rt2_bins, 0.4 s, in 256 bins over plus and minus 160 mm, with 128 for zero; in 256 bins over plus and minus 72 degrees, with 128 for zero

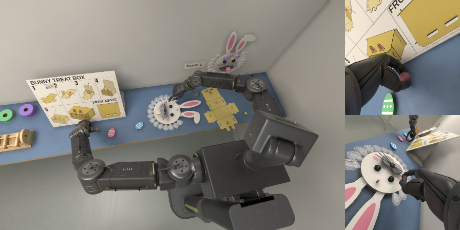R 529 98 67, 0 -1 -100, 5 100 -1, 0, tips 28 66 79, 24 92 102, 5 34 54, -9 31 49, -19 31 46. L 441 641 14, 0 0 -100, -97 -26 0, 19, tips 13 -22 104, 20 -53 105, 6 -55 105, -8 -33 50, -17 -33 45. Base. Camera 20 296 1019, 39 -14 -91, -20 -98 7

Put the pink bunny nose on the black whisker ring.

0 128 129 122 128 128 128 255 128 128 128 128 128 128 128 128 128 128 128 128 128 128 128 128 128 137 128 128 128 240 128 128 128 128 128 128 128 128 128 128 127 127 128 127 126 128 128 128
